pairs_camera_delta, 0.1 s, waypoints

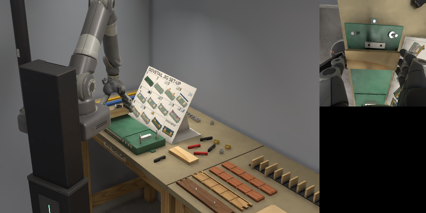R -239 21 2342, 0 92 40, 81 -23 54, 145, tips 0 -86 177, 30 82 179, 0 82 178, -30 82 179. Base. Camera 1053, 0 -91 -40

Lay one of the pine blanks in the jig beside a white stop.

position x=+1 y=+4 z=+2 rotation rx=+0.1 ry=+0.1 rz=+0.0 grip=-15 thumb thumb_x=+0 thumb_y=+18 thumb_z=+4 index index_x=+0 index_y=-8 index_z=+2 middle middle_x=+0 middle_y=-11 middle_z=+2 ring ring_x=+0 ring_y=-8 ring_z=+2 | base forward=+0 left=+0 turn_left=+0.0
